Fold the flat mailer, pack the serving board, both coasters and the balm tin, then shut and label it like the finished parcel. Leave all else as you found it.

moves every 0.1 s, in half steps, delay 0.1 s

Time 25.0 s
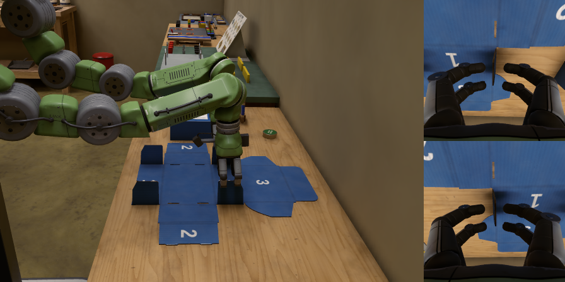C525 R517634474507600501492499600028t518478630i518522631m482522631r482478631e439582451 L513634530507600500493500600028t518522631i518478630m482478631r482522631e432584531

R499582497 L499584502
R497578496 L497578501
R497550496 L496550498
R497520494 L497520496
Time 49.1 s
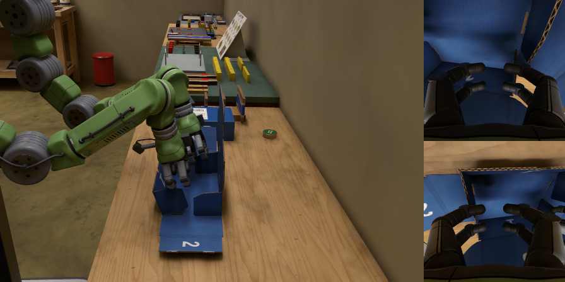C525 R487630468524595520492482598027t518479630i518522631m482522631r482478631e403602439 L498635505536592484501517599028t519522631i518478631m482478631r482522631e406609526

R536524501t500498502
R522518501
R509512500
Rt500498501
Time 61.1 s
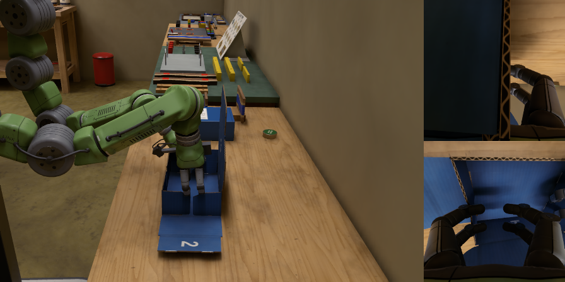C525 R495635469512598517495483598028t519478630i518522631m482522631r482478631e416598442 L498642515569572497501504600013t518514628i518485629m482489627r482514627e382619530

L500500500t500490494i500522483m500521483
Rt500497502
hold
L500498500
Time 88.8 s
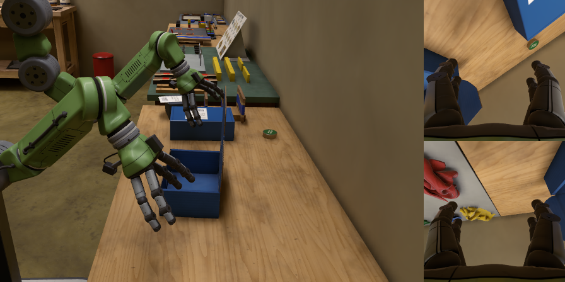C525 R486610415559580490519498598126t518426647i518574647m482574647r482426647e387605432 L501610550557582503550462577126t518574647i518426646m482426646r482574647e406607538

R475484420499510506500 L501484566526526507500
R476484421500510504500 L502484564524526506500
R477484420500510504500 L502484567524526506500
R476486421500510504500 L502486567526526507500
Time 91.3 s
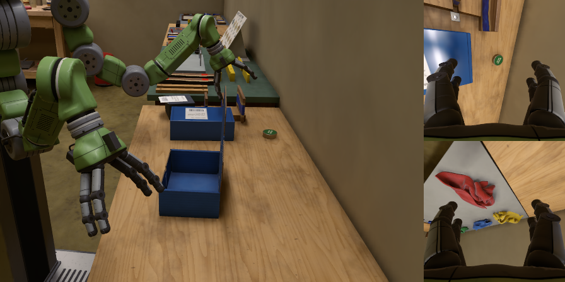C525 R466603397546585474549500587126t518426647i518574647m482574647r482426647e395598458 L527604602553585507584447512126t518574647i518426646m482426646r482574647e436597583

B503513492
hold
hold
hold
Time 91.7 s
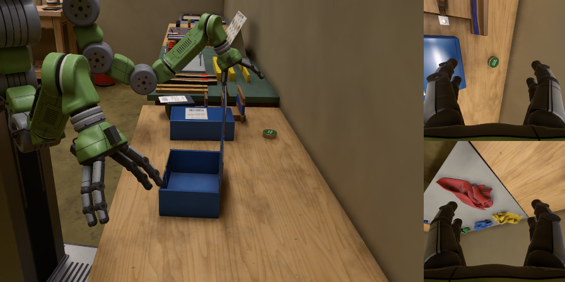C525 R465603403545585472553500585126t518426647i518574647m482574647r482426647e395598464 L534604605553585505584447509126t518574647i518426646m482426646r482574647e440597587

hold
hold
hold
hold
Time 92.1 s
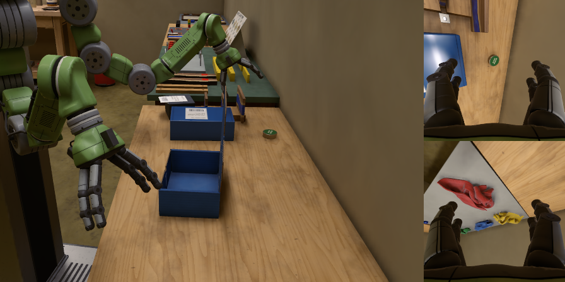C525 R464603401545585472553500585126t518426647i518574647m482574647r482426647e395598464 L533603604553585506584447509126t518574647i518426646m482426646r482574647e440597587

hold
hold
hold
L505512550499502515500t500496500i500504500m500505500r500496500
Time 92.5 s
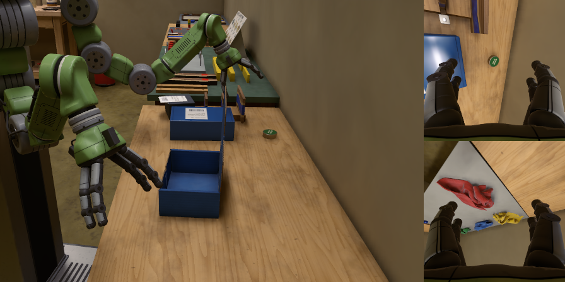C525 R464603402545585472553500585126t518426647i518574647m482574647r482426647e395598464 L533603604553585506584447509126t518574647i518426646m482426646r482574647e440597587

L511526601497502530500t500490500i500510500m500510500r500490500
L513532627495502538500t500488500i500512500m500512500r500488500
L511532627497504539500t500489500i500511500m500512500r500489500
L511528619499504536500t500493500i500511500m500512500r500489500
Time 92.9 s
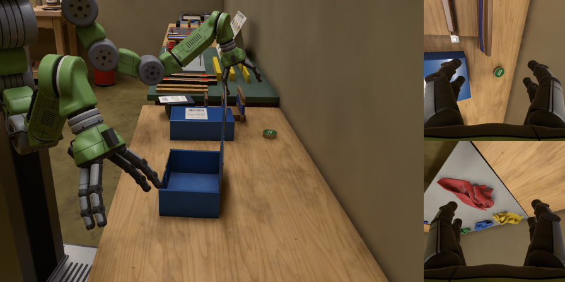C525 R464603402545585472553500585126t518426647i518574647m482574647r482426647e395598464 L534608620537593503592463509114t518565647i518435647m482435647r482565647e448589596

L507524606499502531500t500494500i500512500m500512500r500489500
L501516569500502521500t500495500i500512500m500512500r500489500
L498506533500502509500t500494500i500511500m500512500r500489500
L498500508501500503500t500493500i500512500m500512500r500489500
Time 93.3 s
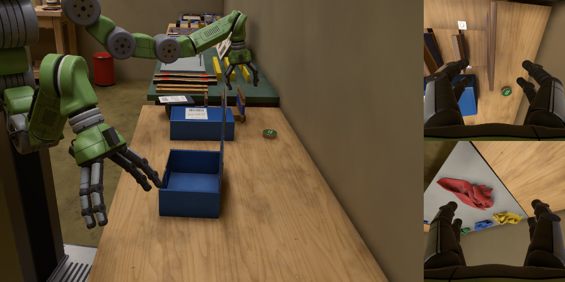C525 R465603402545585472553500585126t518426647i518574647m482574647r482426647e395598464 L536614642515599501599485507091t518556647i518449647m482449647r482552647e459572609

Lt500492500i500512500m500512500r500488500
Lt500491500i500512500m500512500r500488500
L498498499t500491500i500512500m500512500r500488500
Lt500491500i500512500m500512500r500488500
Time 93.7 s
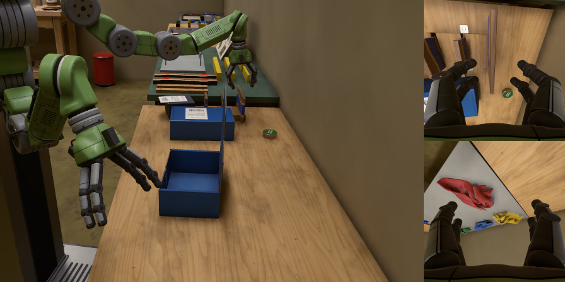C525 R464603402545585472553500585126t518426647i518574647m482574647r482426647e395598464 L536614643514599501599486507069t518547647i518462647m482463647r482539647e460571609

Lt500491500i500511500m500505500r500489500
Lt500488500i500505500m500505500r500494500
Lt500488500i500504500m500504500r500495500
Li500501500m500501500r500499500
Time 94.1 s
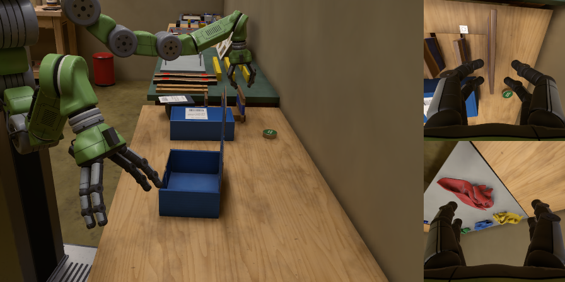C525 R464603402545585472553500585126t518426647i518574647m482574647r482426647e395598464 L536614643514599501599486507045t518535647i518474647m482472647r482526647e460571609

Lt500497499i500508498m500508498r500492498
L498496499t500497500i500501500m500501500r500499500
Lt500496499i500504499m500504499r500496499
Re507510492 L498508499t500498500i500497501m500498501r500503501
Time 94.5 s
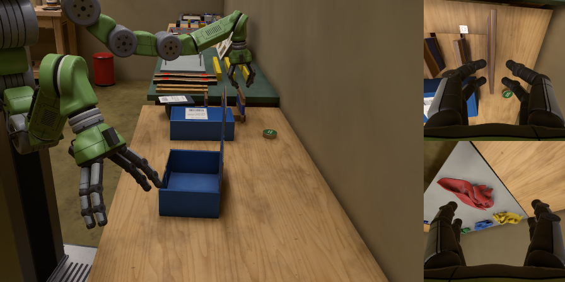C525 R464603402545585472553500585126t518426647i518574647m482574647r482426647e395598464 L536614643514599501599486507032t518527646i518479646m482478646r482521646e460571609

L497526501t500498500
L497538501
L498540504r500501500
L496536503t500495500i500505500m500505500r500495500
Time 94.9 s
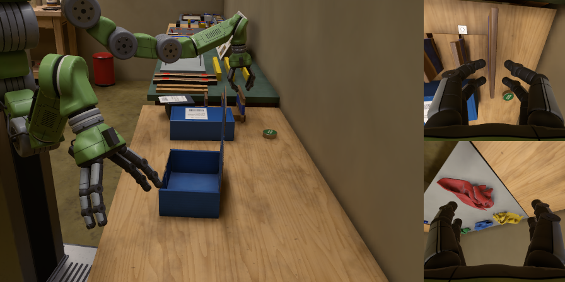C525 R464603402545585472553500585126t518426647i518574647m482574647r482426647e396599463 L536618643514599501599486507032t518524646i518477647m482477647r482523647e460574609

L497518501
Lt500495500i500506500m500505500r500495500
L498500499t500495500i500506500m500505500r500495500
Lt500495500i500505500m500505500r500495500
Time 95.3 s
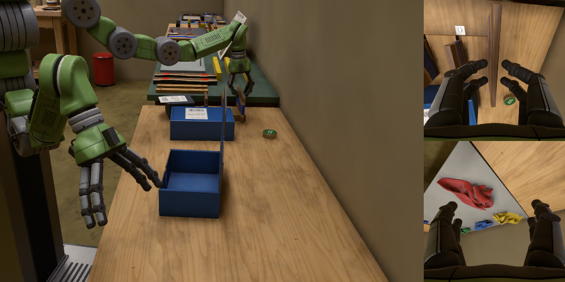C525 R464603402545585472553500585126t518426647i518574647m482574647r482426647e396599464 L536624644514599501599486507024t518520646i518480647m482480647r482520647e459576609

L496500498t500495500i500506500m500505500r500495500
L496500498t500495500i500506500m500505500r500495500
L498502499t500495500i500506500m500505500r500495500
Lt500495500i500506500m500505500r500495500
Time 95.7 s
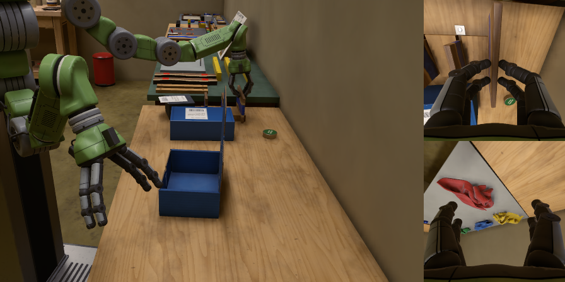C525 R464603402545585472553500585126t518426647i518574647m482574647r482426647e396599463 L536624644514599501599486507011t518513647i518487647m482486647r482514647e459576609

Lt500501500i500500499m500501500r500494500
L496500500500502500500t500491496i500514493m500513494r500487494
Lt500482491i500527485m500526486r500475486
Lt500475486i500536478m500535478r500466478
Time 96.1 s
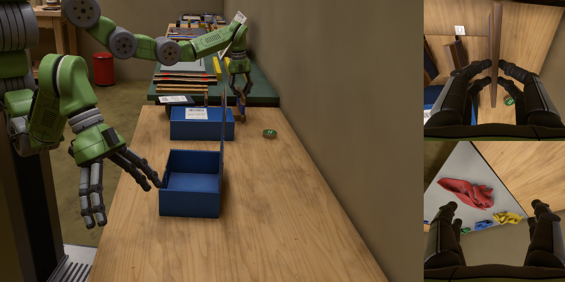C525 R464603402545585472553500585126t518426647i518574647m482574647r482426647e396599463 L536624644514599501599486506008t518512647i518488647m482488647r482511648e459576609

L498498499r500467479
L498484499i500534479m500533480
L497458496501500498500
L496446491502500496500
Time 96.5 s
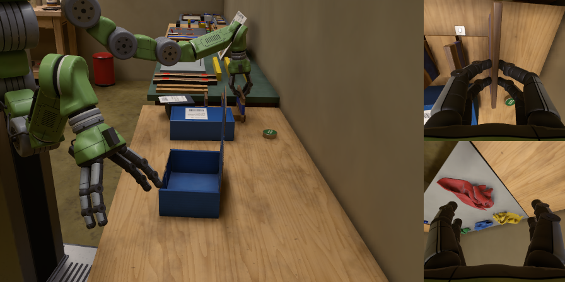C525 R464603402545585472553500585126t518426647i518574647m482574647r482426647e396599463 L536625644514599501599486506005t518510646i518490646m482490646r482510646e459576609

L493454483503498495500
L488464459510498490500
L480462428519496481500
L469456401524494472500
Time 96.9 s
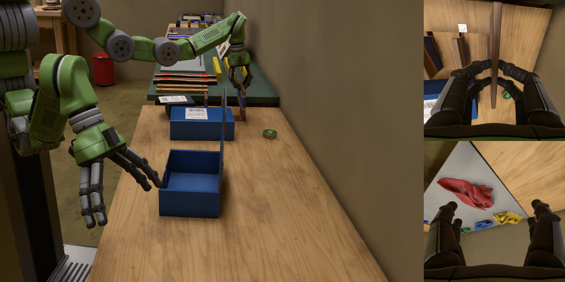C525 R464603402545585472553500585126t518426647i518574647m482574647r482426647e396599464 L535616642517599503598483507005t518510646i518490646m482490646r482510646e457577606

L463450387526494469500
L462450382525496470500
L463450383523496474500
L462452384520496475500
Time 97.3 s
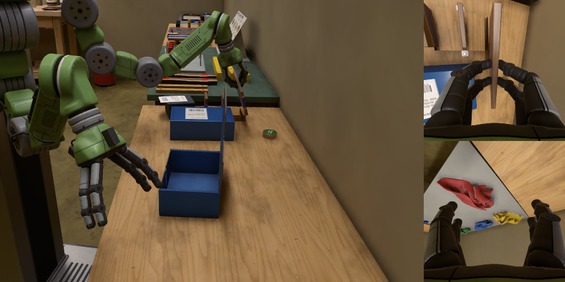C525 R464603402545585472553500585126t518426647i518574647m482574647r482426647e396599464 L529605619538590523592460505005t518510646i518490646m482490646r482510646e444593589

L461452386520496476500
L461452388518498480500
L458450389515500481500
L453452388511500483500
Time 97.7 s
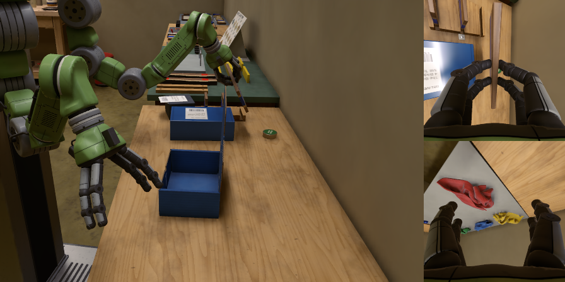C525 R465603402545585472553500585126t518426647i518574647m482574647r482426647e396599463 L523596598550579535584446501005t518510646i518490646m482490646r482510646e433599575

L450454391510500485500
L445456395509502487500
L437460398507504490500
L424470409505504491500
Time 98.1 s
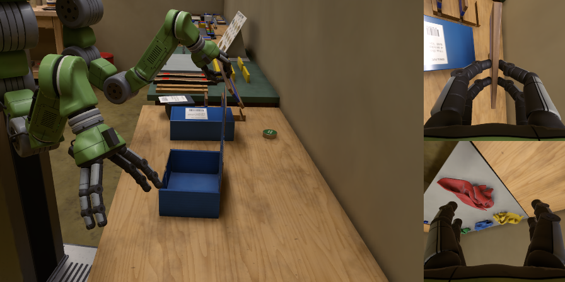C525 R464603402545585472553500585126t518426647i518574647m482574647r482426647e396599463 L512585573560568542577436495005t518510646i518490646m482490646r482510646e425599565

L411488425501504494500
L405514435499506497500
L408540435496506498500
L421556428495508502500
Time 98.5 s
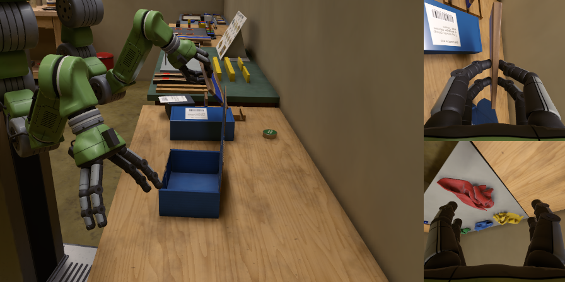C525 R464603402545585472553500585126t518426647i518574647m482574647r482426647e396599463 L497582557564564541573432492005t518510646i518490646m482490646r482510646e413600562

L438562417491508504500
L457556402489508508500
L469544388486510509500
L478530381484510509500
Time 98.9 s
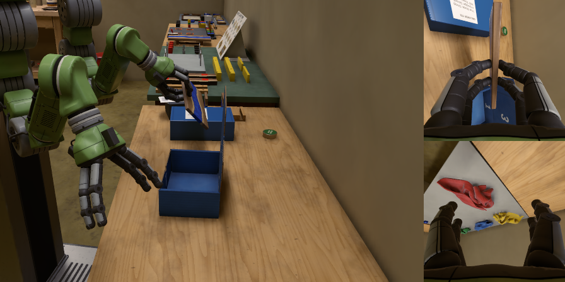C525 R464603402545585472553500585126t518426647i518574647m482574647r482426647e396599463 L482595538566568533574433491005t518510646i518490646m482490646r482510646e405603563

L482520377483510511500
Re500502500 L485514376479512514500e520472447
L487508377475512516500
L488504382473512517500
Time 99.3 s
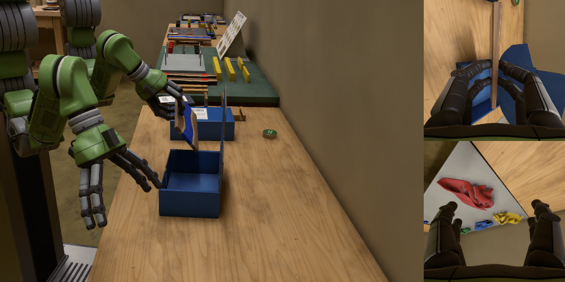C525 R464603402545585472553500585126t518426647i518574647m482574647r482426647e396599463 L478600512562576520578438493005t518510646i518490646m482490646r482510646e409600552

L493502387473512517500e527482446
L494500410477510513500e520488459
Re500498500 L495498450485506508500e513496475
L497498480e506502489
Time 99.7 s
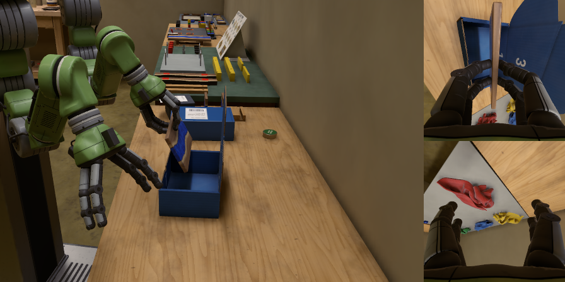C525 R464603401545585472553500585126t518426647i518574647m482574647r482426647e396599463 L477601489554584502584446498005t518510646i518490646m482490646r482510646e414595541

Le502500496
L497498501498502499500
hold
hold
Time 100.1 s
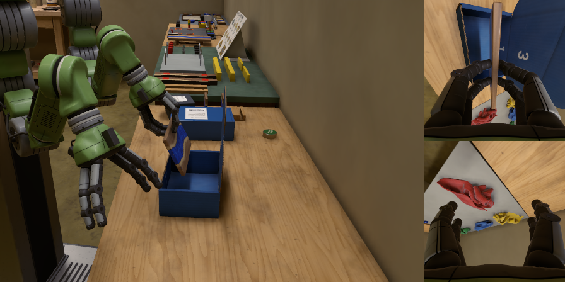C525 R464603402545585472553500585126t518426647i518574647m482574647r482426647e396599464 L477601486553585499585447498005t518510646i518490646m482490646r482510646e414595540

L524528502499500497500
L552558501500500496500
L565574501500500496500
L564572500500500496500
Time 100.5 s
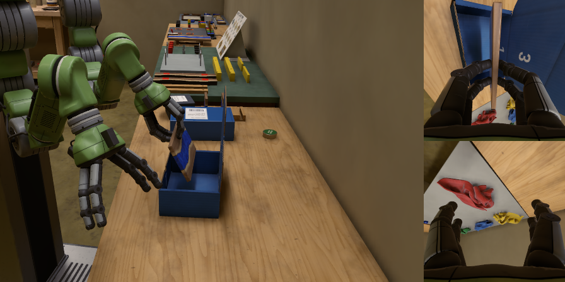C525 R464603402545585472553500585126t518426647i518574647m482574647r482426647e396599464 L482607486554584499584446498005t518510646i518490646m482489646r482510646e416599540

L555576503
L545574501
L529556502497500496500
L515536501t500482491i500526486m500526486r500475486
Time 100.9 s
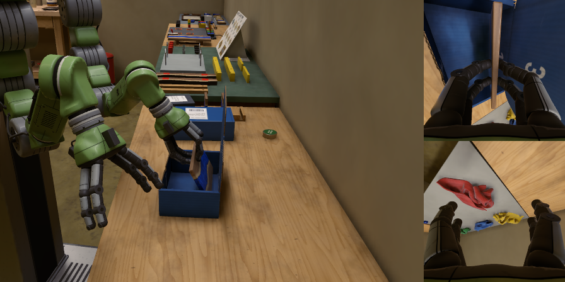C525 R465603402545585472553500585126t518426647i518574647m482574647r482426647e396599464 L494623486555584500584445498005t518510646i518490646m482490646r482510646e419605542

L505514503499500502500t500494497i500510496m500509496r500491496
L501500503500500504500t500501500i500499500m500499500r500501500
L496498503499500506500t500501500i500499500m500499500r500501500
L492504502501500507500t500502500i500499500m500499500r500501500
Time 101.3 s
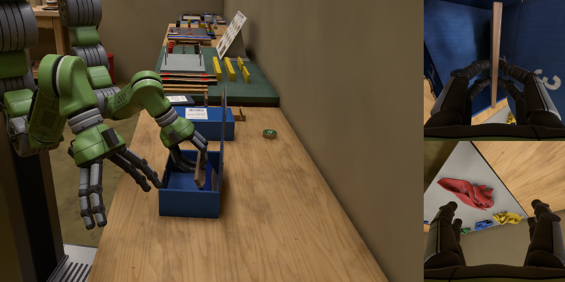C525 R464603402545585472553500585126t518426647i518574647m482574647r482426647e396599464 L496628486554584499584446498007t518512646i518489647m482488646r482511646e420606543

L492506502500500509500t500502500i500499500m500499500r500502500
L492508502500500509500t500506500i500494500m500495500r500506500
L492508502500500509500t500509500i500488499m500489499r500511499
L492508502500500509500t500502500i500497500m500497500r500503500
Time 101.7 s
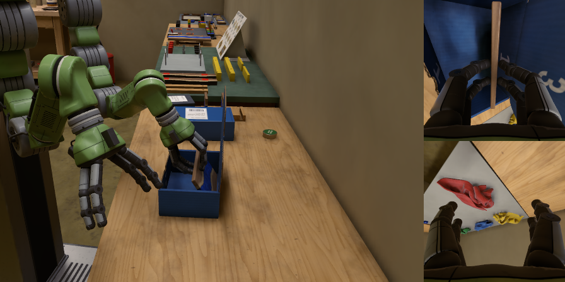C525 R464603402545585472553500585126t518426647i518574647m482574647r482426647e396599464 L495629486550587499587450498011t518514646i518487647m482486647r482513647e421605542

L495508502500500509500t500504500i500495500m500494500r500505500
L495510502500500509500t500508500i500493500m500491500r500508500
L495512502501500510500t500513500i500489500m500485499r500512500
L495512502501502510500i500489499m500490499
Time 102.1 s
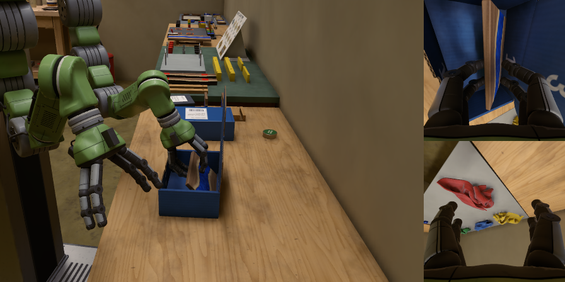C525 R464603402545585472553500585126t518426647i518574647m482574647r482426647e396599464 L494631486543590499590457498028t518521646i518478647m482477647r482521646e422604542

L495512502500500509500i500492499m500496500
L496512503500500509500i500495499r500503500
L498512504500500509500t500507500i500490499m500495500r500508500
L499512502499500511500t500508500i500493500m500492500r500509500
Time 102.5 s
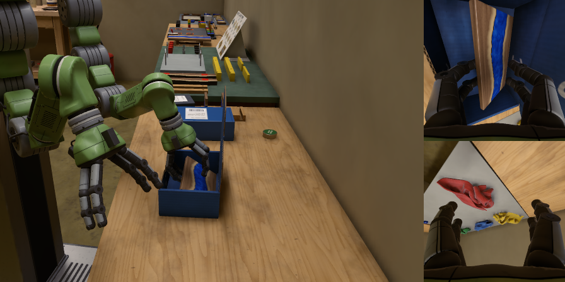C525 R464603402545585472553500585126t518426647i518574647m482574647r482426647e396599464 L493634486538593499593462498049t518531646i518467646m482467646r482531646e423603542

L499514502499500511500m500491500
L501516503501500512500i500499501m500493500
L501516503501500512500m500496500
L501516503499500511500t500503500i500499500r500503500
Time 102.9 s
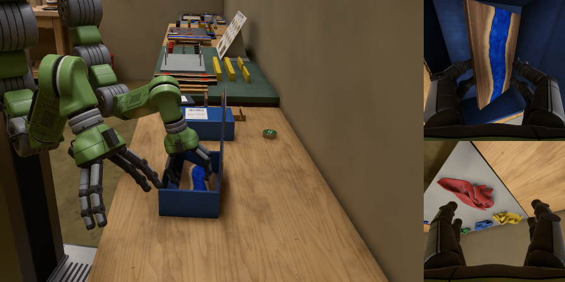C525 R464603402545585472553500585126t518426647i518574647m482574647r482426647e396599464 L493638486530596499596470498065t518539646i518459646m482458646r482539646e426602541

L501514503500500509500t500507500i500495500m500496500r500507500
L502514501500500509500i500494500m500497500
L502514501500500509500i500495500m500498500
L501514503501500507500i500497500
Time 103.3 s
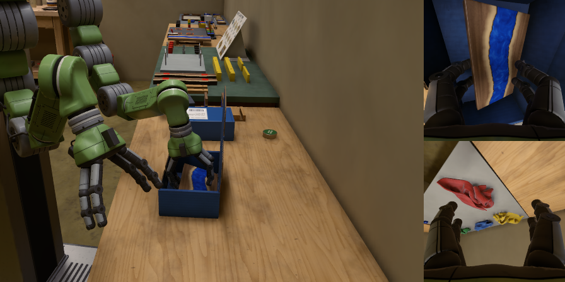C525 R464603402545585472553500585126t518426647i518574647m482574647r482426647e396599464 L493641486523597499597477498074t518545646i518454647m482454647r482544646e428601540

L502510501499500506500i500501500
L501512503499500506500
L501508503500500504500m500501500
L499504502
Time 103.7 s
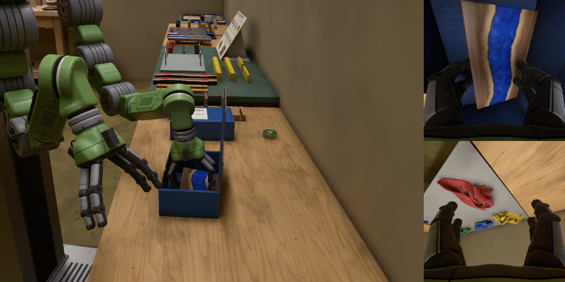C525 R464603402545585472553500585126t518426647i518574647m482574647r482426647e396599464 L493645486517598500598483498078t518546646i518453647m482453647r482546646e430601540

L496500503m500502500
L492500502499500502500i500502500
L489500503
L487500502
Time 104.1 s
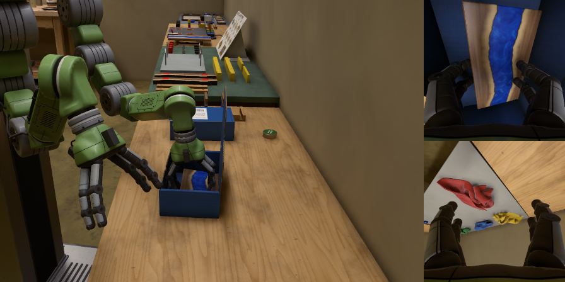C525 R464603402545585472553500585126t518426647i518574647m482574647r482426647e396599464 L493646486516599500599484498076t518546646i518454647m482454647r482546646e430601540

L488500501
Lm500499500
L496498503m500499500
Li500499500
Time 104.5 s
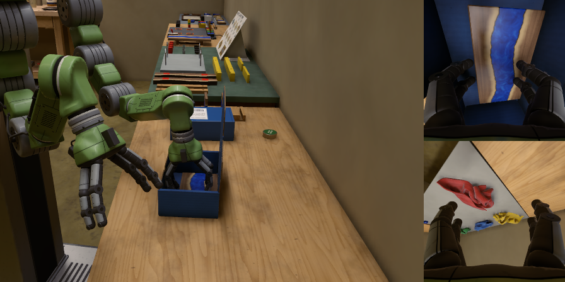C525 R464603402545585472553500585126t518426647i518574647m482574647r482426647e396599464 L491646486516599499599484498075t518546646i518455647m482455647r482546646e429601540

hold
L499476502501500498500
L499434502500500496500
L496404503499500488500
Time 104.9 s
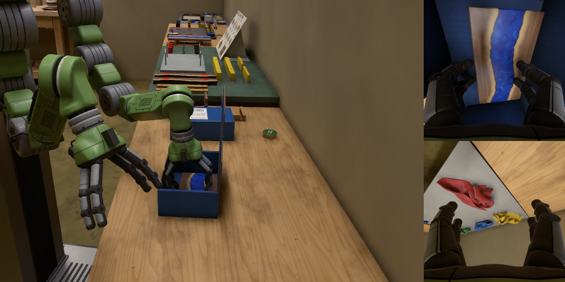C525 R464603402545585472553500585126t518426647i518574647m482574647r482426647e396599464 L491644486516599500599484498076t518546646i518454647m482454647r482546646e429601540

L491400504499500477500
L487416511499500472500t500494500i500506500m500506500r500494500
L487438520501500478500t500489500i500511500m500511500r500488500
L493456539502498483500t500488500i500512500m500512500r500488500
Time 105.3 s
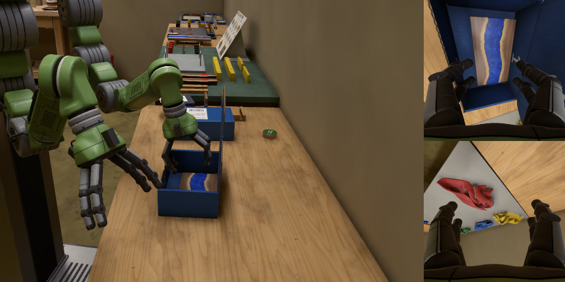C525 R464603402545585472553500585126t518426647i518574647m482574647r482426647e396599464 L491627486527596499596473498076t518546646i518454647m482454647r482546646e426599540

L495464563500498487500t500488500i500512500m500512500r500488500
L497468589500498491500t500489500i500512500m500512500r500488500
L499472611499498493500t500498500i500504500m500504500r500497500
L504478623501496494500t500490498i500515497m500515497r500485497
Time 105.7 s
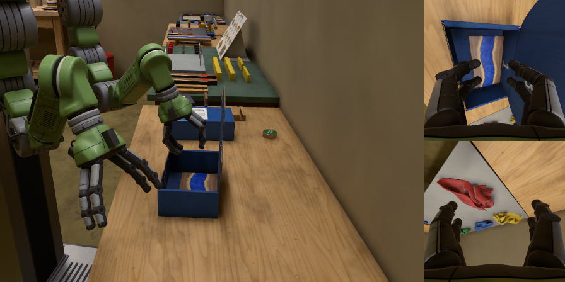C525 R465603401545585472553500585126t518426647i518574647m482574647r482426647e396599464 L490617498539592499592461499046t518530646i518469647m482469647r482531646e421601547

L507484626t500497500i500503500m500503500r500497500
L511488627501496498500t500496500i500503500m500503500r500496500
L514492626t500496500i500507499m500507499r500494499
L516496627t500487496i500520493m500520493r500481494
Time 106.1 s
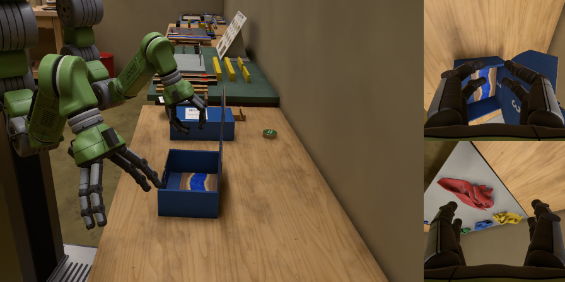C525 R464603402545585472553500585126t518426647i518574647m482574647r482426647e396599463 L491613521542591499591458500031t518524646i518477646m482477646r482523645e416604561

L518500628501496503500t500499500i500503500m500503500r500498500
L518502628500496504500t500504501i500493502m500493502r500506502
L516504627502496505500
L514506626501498507500
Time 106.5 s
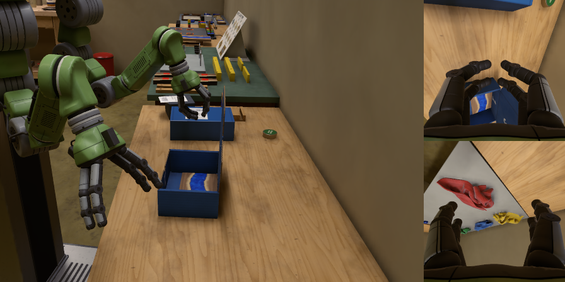C525 R464603402545585472553500585126t518426647i518574647m482574647r482426647e396599463 L494613547541591499591459503015t518518645i518487644m482487644r482514644e413605570

L514506626501498510500
L514508626501498510500
L512508625501498512500
L510508626501498512500
